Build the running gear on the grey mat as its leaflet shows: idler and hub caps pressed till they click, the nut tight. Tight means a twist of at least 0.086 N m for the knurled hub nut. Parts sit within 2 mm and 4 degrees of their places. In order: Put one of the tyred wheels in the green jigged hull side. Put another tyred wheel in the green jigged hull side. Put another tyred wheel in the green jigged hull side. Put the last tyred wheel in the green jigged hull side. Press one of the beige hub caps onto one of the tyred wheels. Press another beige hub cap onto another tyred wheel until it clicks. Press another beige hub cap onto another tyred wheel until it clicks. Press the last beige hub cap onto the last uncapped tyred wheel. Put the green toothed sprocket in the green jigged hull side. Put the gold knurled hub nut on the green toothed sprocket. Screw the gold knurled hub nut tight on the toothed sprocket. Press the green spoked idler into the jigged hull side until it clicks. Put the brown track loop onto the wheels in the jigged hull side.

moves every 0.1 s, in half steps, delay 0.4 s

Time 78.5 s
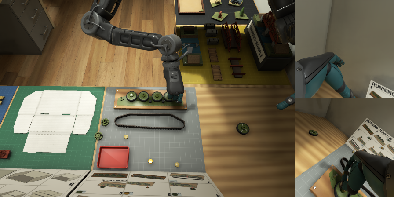C559 R518670357501600495514495401004t518533606i518559608m507544565r490542558e437636427 L579593293447563442436515575096t515512623i521394624m504394625r487393622e629622401

R484514504t500503498
Rt500501499i501497498m500499501
Rm500499502r500499501
Rm500499503r500499502
Rr500499502
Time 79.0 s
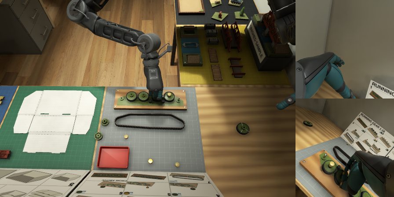C559 R502675362501600494514494401004t518533606i518559608m507545563r490543556e421630440 L579593293447563442436515575096t515512623i521394624m504394625r487393622e629622401

Ri500496499
hold
hold
Rt500502499i501496498
R500502500502500500500t500504498i501494497m500500499
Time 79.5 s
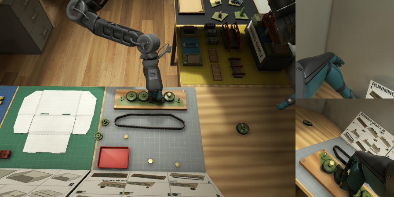C559 R501675363501600494513494401004t518533606i519559608m506544566r490542558e421630440 L579593293447563442436515575096t515512623i521394624m504394625r487393622e629622401

R502504500t500505497i501493496m500501498r500501499
R504506498r500501498
R502508500t500506497i501492496m500501498
Rt500504498i501493497
hold
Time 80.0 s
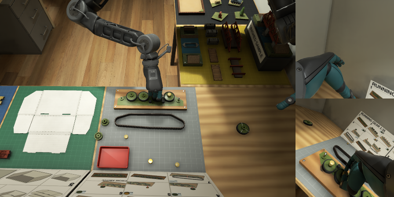C559 R501675363501600495513495401004t518533606i518559608m507544565r490542558e421630440 L579593293447563442436515575096t515512623i521394624m504394625r487393622e629622401

hold
R500502500
R500506500
R500508500
R500510500
R500514502t500506497i501492496
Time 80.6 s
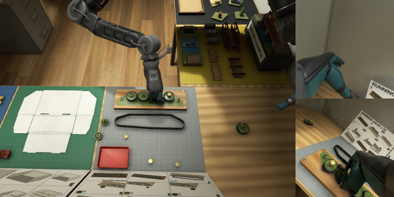C559 R502676362501600495513495401004t518533606i518559608m507545563r490543556e422630440 L579593293447563442436515575096t515512623i521394624m504394625r487393622e629622401

R500516502t501507497i502491496
R500518502t501508497i502490496
R500518502i502490495
R500520502t501509497i502489495
R500500502
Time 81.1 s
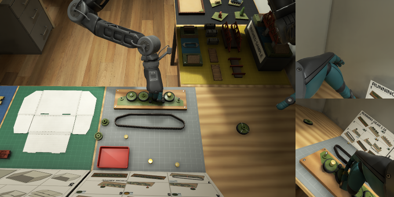C559 R502677362501600495513495401004t518533606i518559608m507545563r490543556e422631440 L578593293447563442436515575096t515512623i521394624m504394625r487393622e629622401

hold
Rt500509496
hold
hold
hold
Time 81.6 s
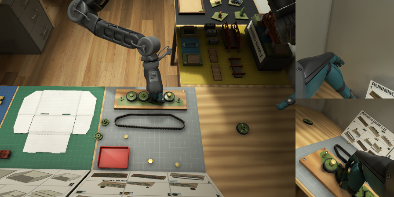C559 R502677362501600495513495401003t518534605i520558608m507545563r490543556e422631441 L578593293447563442436515575096t515512623i521394624m504394625r487393622e629622401

Rt501506498i500492496
Rt500501499i500498499
Rt500498500i500501500
R500502500t500496501i500504500
Rt500493500i500508500m500500501r500500501
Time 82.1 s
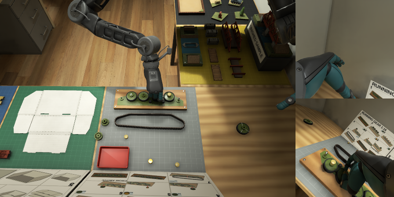C559 R502677362501600495513495401002t518534605i521558608m507545563r490543556e422631440 L579593293447563442436515575096t515512623i521394624m504394625r487393622e629622401

Rt499492501i498508500m500499505r500498505
Rt500497501i498505500m500500506r500499505
Ri498501500m500500506r500499506
Rt500501500m500499505r500499505
Rm500499504
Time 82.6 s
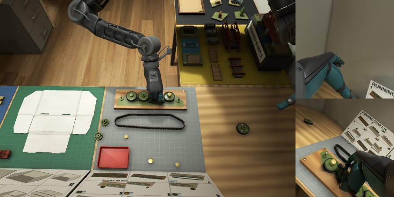C559 R502678362501600495513495401009t518530606i520563608m507545563r490543557e422631440 L579593293447563442436515575096t515512623i521394624m504394625r487393622e629622401

R500496500i499500500m500499503
R500488500r500500501
R500482500
R498482500
R498486502
